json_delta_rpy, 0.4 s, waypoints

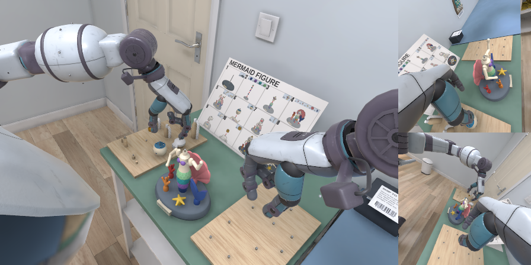R 517 -59 273, 0 0 -100, 19 98 0, 7, tips 21 39 153, 24 78 155, 9 54 93. L 600 317 154, -11 12 -99, -68 71 16, 41, tips 22 -16 153, 21 -100 155, 9 -55 93. Camera 239 -167 609, 57 56 -60, 74 -67 8

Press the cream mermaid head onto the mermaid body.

{"right": {"position": {"x": 0.3, "y": -0.1, "z": -0.2}, "rotation": {"roll": -0.1, "pitch": 0.0, "yaw": 0.0}, "grip": 0.05, "thumb": {"thumb_x": 0.6, "thumb_y": -0.2, "thumb_z": -0.3}, "index": {"index_x": -0.1, "index_y": 0.4, "index_z": 0.0}, "middle": {"middle_x": 0.0, "middle_y": 0.1, "middle_z": -0.6}}, "left": {"position": {"x": 9.2, "y": 58.3, "z": -89.3}, "rotation": {"roll": -8.4, "pitch": -7.8, "yaw": -13.6}, "thumb": {"thumb_x": -0.3, "thumb_y": 0.2, "thumb_z": 0.2}, "index": {"index_x": 0.0, "index_y": -0.2, "index_z": 0.0}, "middle": {"middle_x": 0.0, "middle_y": 0.0, "middle_z": 0.1}}}
